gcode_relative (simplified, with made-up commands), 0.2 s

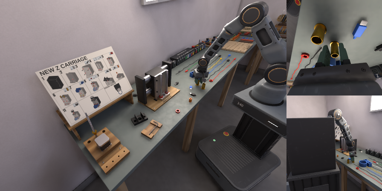R 178 -391 40, -5 -13 -99, 92 -38 0, 28. Base. Camera 921 276 637, -29 -74 -61, -90 42 -8

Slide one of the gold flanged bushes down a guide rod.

G91 G1 X-0.1 Y0.0 Z0.3 A0.0 B0.0 C0.0 S24.6
